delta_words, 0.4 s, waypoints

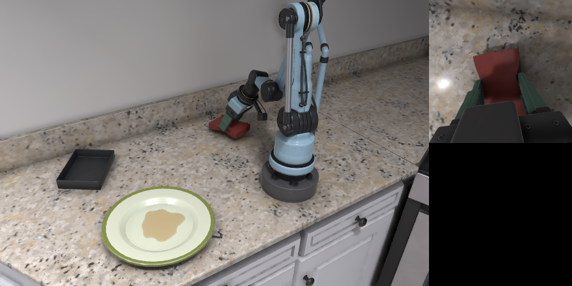R 59 643 1173, -37 88 29, 62 0 79, 59. Camera 682, 1 53 85, 100 -1 0

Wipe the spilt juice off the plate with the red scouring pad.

R left 25 up 45 near 38 tipaway 1 ccw 6 tipleft 1 close 1
